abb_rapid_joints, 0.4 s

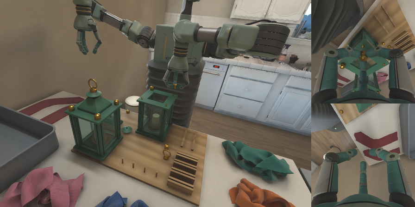R joints 144 66 -123 115 -107 122 -121, 370 -372 360, 0 0 -100, 55 -83 0, 34, tips 0 -25 146, 22 13 146, -22 13 146. L joints 103 23 -88 135 -109 104 153, 308 59 249, 0 0 -100, 28 96 0, 16, tips 0 17 132, 13 -8 132, -14 -8 132. Torso joints 392. Base. Camera 963 185 530, -83 -27 -50, -36 93 9
T_ROB_R: MoveAbsJ [144.4,66.4,-122.5,115.0,-106.7,122.1,-121.2], vmax, fine, tool0;
T_ROB_R: g_MoveTo 34.5;
T_ROB_R: Set_thumb [0.0,-24.9,146.2];
T_ROB_R: Set_index [22.3,12.6,146.3];
T_ROB_R: Set_middle [-21.6,12.9,146.3];
T_ROB_L: MoveAbsJ [103.3,22.6,-88.2,134.6,-109.4,104.4,152.8], vmax, fine, tool0;
T_ROB_L: g_MoveTo 15.8;
T_ROB_L: Set_thumb [0.0,16.6,131.7];
T_ROB_L: Set_index [13.5,-7.6,131.7];
T_ROB_L: Set_middle [-13.6,-7.5,131.6];
Set_torso [392.0];
Set_base [0.0,0.0,0.0];

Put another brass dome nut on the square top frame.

T_ROB_R: MoveAbsJ [144.5,66.5,-122.5,115.0,-106.7,122.2,-121.2], vmax, fine, tool0;
T_ROB_R: g_MoveTo 34.6;
T_ROB_R: Set_index [22.5,13.3,146.3];
T_ROB_R: Set_middle [-21.9,13.0,146.4];
T_ROB_L: MoveAbsJ [102.3,22.2,-89.1,134.8,-110.6,104.0,153.5], vmax, fine, tool0;
T_ROB_L: g_MoveTo 1.1;
T_ROB_L: Set_thumb [0.0,12.2,129.4];
T_ROB_L: Set_index [6.4,-4.0,127.2];
T_ROB_L: Set_middle [-6.5,-4.3,127.7];
Set_base [0.0,0.1,0.0];
